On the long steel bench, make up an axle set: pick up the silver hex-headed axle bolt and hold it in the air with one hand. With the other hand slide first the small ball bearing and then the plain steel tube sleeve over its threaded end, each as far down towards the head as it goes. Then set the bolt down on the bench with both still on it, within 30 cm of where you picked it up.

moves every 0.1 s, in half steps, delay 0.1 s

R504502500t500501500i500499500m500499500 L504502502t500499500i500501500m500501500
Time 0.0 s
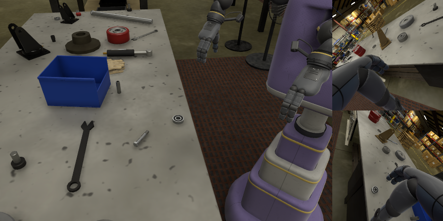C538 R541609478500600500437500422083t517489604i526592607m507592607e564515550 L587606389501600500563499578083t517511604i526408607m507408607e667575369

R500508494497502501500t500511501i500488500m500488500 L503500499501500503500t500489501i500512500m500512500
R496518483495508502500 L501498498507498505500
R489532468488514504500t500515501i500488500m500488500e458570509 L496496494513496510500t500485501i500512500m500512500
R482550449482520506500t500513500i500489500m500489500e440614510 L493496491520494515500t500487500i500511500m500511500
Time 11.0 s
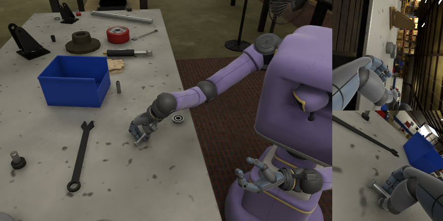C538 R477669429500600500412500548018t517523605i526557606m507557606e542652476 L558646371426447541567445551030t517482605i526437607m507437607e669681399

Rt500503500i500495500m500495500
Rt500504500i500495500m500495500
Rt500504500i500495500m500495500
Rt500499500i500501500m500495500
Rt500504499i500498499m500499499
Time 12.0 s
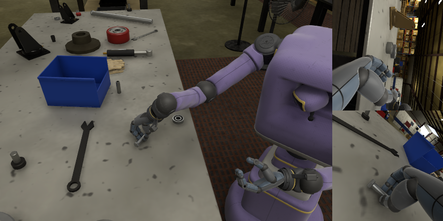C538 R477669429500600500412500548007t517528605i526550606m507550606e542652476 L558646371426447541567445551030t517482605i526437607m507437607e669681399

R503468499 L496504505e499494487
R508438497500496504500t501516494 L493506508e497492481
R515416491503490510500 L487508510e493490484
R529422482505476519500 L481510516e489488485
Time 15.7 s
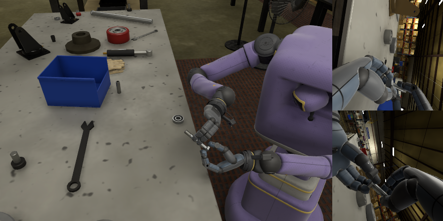C538 R525637392430552451505435424007t517528605i526550607m507550607e536650501 L533645387425446539566445551018t517477605i526444607m507444607e654667394

Lt500497500
Lt500496500
Lt500501500m500506500
Rt503516494m500494497 Lt501486496i500511496m500507498
Lt503472488i500521490m500513495
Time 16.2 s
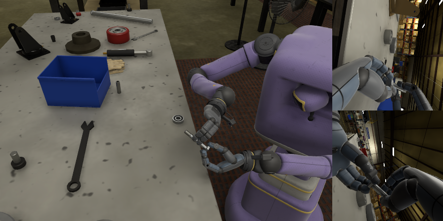C538 R525637392430552451505435424007t517528605i526550607m507550607e536650501 L533645387425446539566445551016t517475606i526444607m507444607e654667394

Lt505461477i500528483m500516492
Lt505463479m500515493
Lt504468483i500524487m500514494
Lt503474488i500520490m500511495
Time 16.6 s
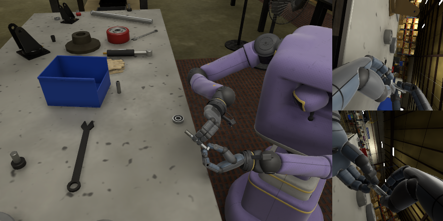C538 R525637392430552451505435424007t517527605i526550606m507550606e536650501 L533645387425446539566445551009t517471605i526446606m507446606e654667394

hold
Rt502512496i500491496m500495498
Rt500504499i500497499m500498499
Rt500499500i500501500m500501500
Rt500497500i500504500m500504500
Rt500496500i500505500m500505500
hold
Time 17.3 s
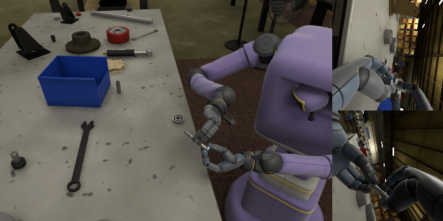C538 R525637392430552451505435424012t517524605i526552607m507552607e536650501 L533645387425446539566445551010t517472605i526446606m507446606e654667394

hold
Rt501500500i500502500m500502500
R504500502t500496500i500507500m500507500
R505492509t500484500i500518500m500518500
R508482518t500481500i500520500m500520500
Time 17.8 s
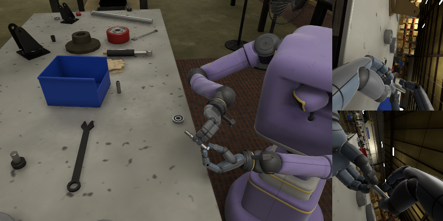C538 R525637392430552451505435424022t517521605i526559607m507559607e536650501 L533645387425446539566445551010t517472605i526446606m507446606e654667394

R513466536501502498500t500485500
R515456554500506494500e484462528
R506468569501518481500 Le497496497
R496490578504528469500
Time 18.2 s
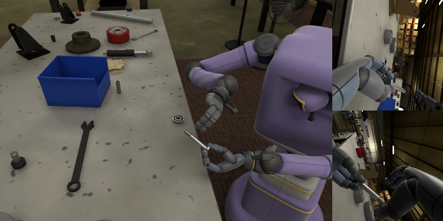C538 R526629401430555454499435424056t517504606i526576607m507576607e534646506 L533645387425446539566445551010t517472605i526446606m507446606e654667394

R489508575504534463500
R484518571503538460500
R482522570504538458500
R482522570504538458500
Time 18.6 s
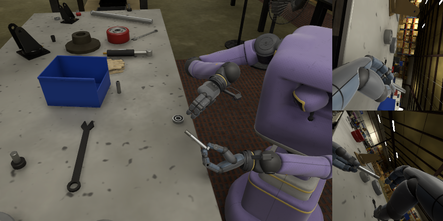C538 R523632418439574472462442428057t517503605i526577607m507577607e534642512 L533645387425446539566445551010t517472605i526446606m507446606e654667394

R481520572503538460500
R481522572503538460500e498480525
R481522572504538458500
R479522572504538458500
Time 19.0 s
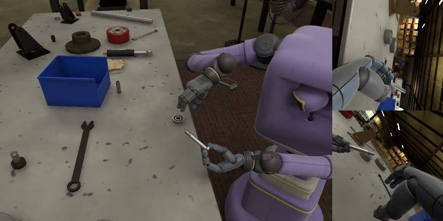C538 R520637434459590488429460442058t517503605i526577607m507577607e534639518 L533645387425446539566445551010t517472605i526446606m507446606e654667394

R480524570503536460500
R480528570505536461500
R480538570504534463500
R483550562503530467500
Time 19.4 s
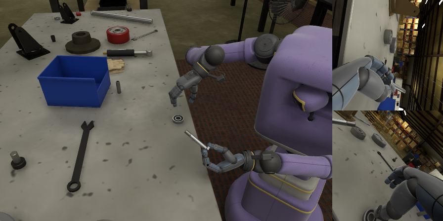C538 R515642449486599498408486464058t517503605i526577607m507577607e535635526 L533645387425446539566445551010t517472605i526446606m507446606e654667394

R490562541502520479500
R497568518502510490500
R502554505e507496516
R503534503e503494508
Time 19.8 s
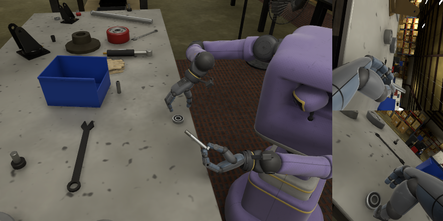C538 R514656456500600500403500476058t517503605i526577607m507577607e538633535 L533645387425446539566445551010t517472605i526446606m507446606e654667394

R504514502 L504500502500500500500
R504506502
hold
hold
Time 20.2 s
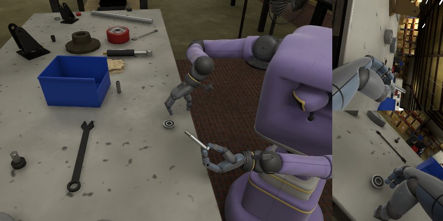C538 R513658456500600500403500476058t517503605i526577607m507577607e539632537 L533645387425447539566445551010t517472605i526446606m507446606e654667394

R501500498
R493500491
R483502482
R468502467
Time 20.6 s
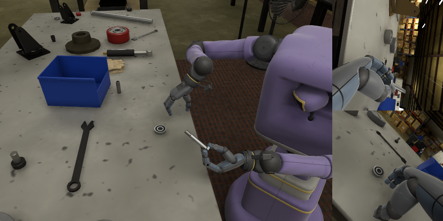C538 R512658455500600500403500476058t517503605i526577607m507577607e538633536 L533645388425447539566445551010t517472605i526446606m507446606e654667394

R457500457
R462500461
R476500475 Lt504473488
R489500489
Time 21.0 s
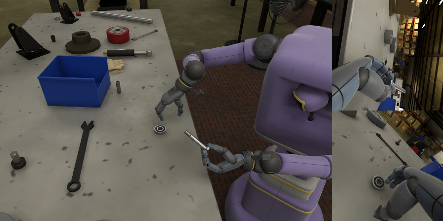C538 R504658447500600501403500476058t517503605i526577607m507577607e536640525 L533645387425447539566445551010t517472605i526446606m507446606e654667394

hold
hold
hold
R489500489
R476500479
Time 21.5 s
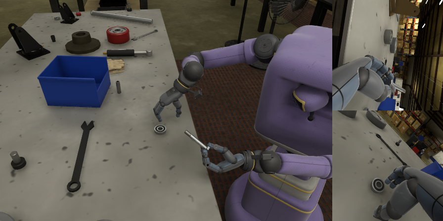C538 R503658446500600501403500476058t517503605i526577607m507577607e536641523 L533645387425447539566445551010t517472605i526446606m507446606e654667394

R469502475
R473502476
R485500485
hold
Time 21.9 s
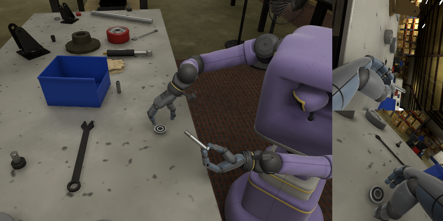C538 R496658441500600501403500476058t517503605i526577607m507577607e535643517 L533645387425447539566445551010t517472605i526446606m507446606e654667394

hold
hold
R502508501
R501518498
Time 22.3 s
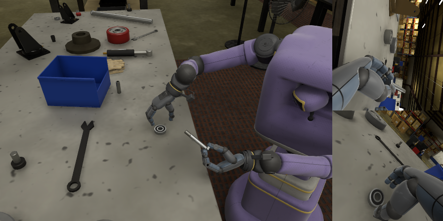C538 R496658441500600500403500476058t517503605i526577607m507577607e535643516 L533645388425447539566445551010t517472605i526446606m507446606e654667394

R499530497
R499536497
R501536498
R502532501t500506500i500495500m500495500
